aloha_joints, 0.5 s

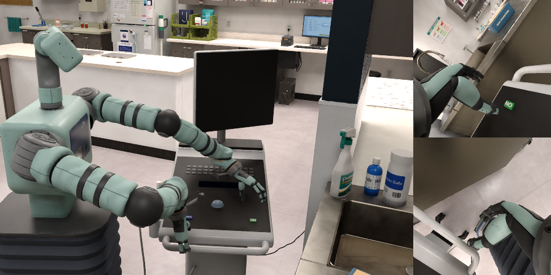R joints 70 36 -89 105 -140 80 -14, 402 -28 993, 21 65 -73, -4 -74 -67, 53, tips 12 6 104, 18 73 106, 4 72 105. L joints 93 -4 147 65 -19 -67 -102, 635 189 1023, 28 -12 -95, -76 57 -30, 70, tips 13 2 104, 18 -80 105, 3 -81 106. Torso joints 425. Camera 439 -1189 1760, 1 94 -34, 100 -1 2
[1.627, -0.062, 2.567, 1.134, -0.337, -1.171, -1.777, 0.87, 0.013, 0.002, 0.104, 0.018, -0.080, 0.105, 0.003, -0.081, 0.106, 1.217, 0.631, -1.553, 1.831, -2.451, 1.398, -0.249, 0.66, 0.012, 0.006, 0.104, 0.018, 0.073, 0.106, 0.004, 0.072, 0.105, 0.425]

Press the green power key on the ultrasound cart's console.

[1.492, -0.036, 2.552, 0.960, -0.327, -1.100, -1.733, 0.88, 0.013, 0.002, 0.104, 0.018, -0.080, 0.105, 0.003, -0.081, 0.106, 1.217, 0.632, -1.553, 1.832, -2.451, 1.398, -0.249, 0.66, 0.012, 0.006, 0.104, 0.018, 0.072, 0.106, 0.003, 0.072, 0.105, 0.425]
